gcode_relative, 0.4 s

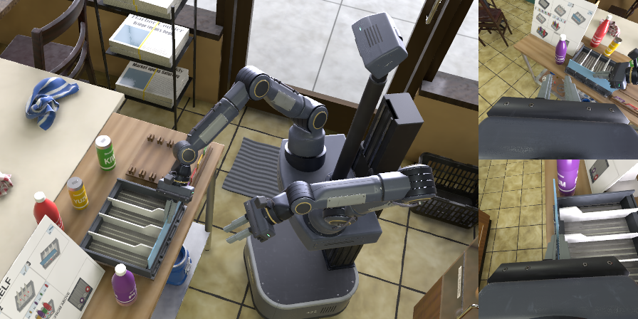R 615 143 943, 33 62 -71, 88 -47 0, 3. L 456 332 1137, 82 5 -58, 7 -100 0, 24. Base. Camera 656 1017 2383, -17 -59 -79, -98 18 8

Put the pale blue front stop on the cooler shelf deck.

T1 G91 G1 X0.2 Y-0.4 Z-11.3 A0.0 B0.0 C0.0 S0.3
